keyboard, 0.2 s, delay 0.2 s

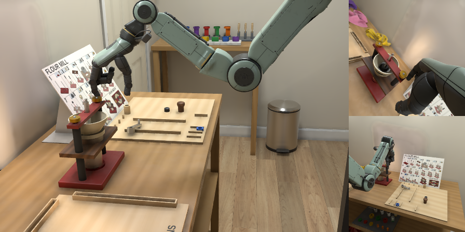R -207 370 1184, 0 100 0, -99 0 -17, 48, tips 20 8 148, 20 99 150, 8 52 89, -13 49 80. Base. Camera 582, -1 36 93, 100 3 0

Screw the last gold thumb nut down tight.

> a3 s8 z2
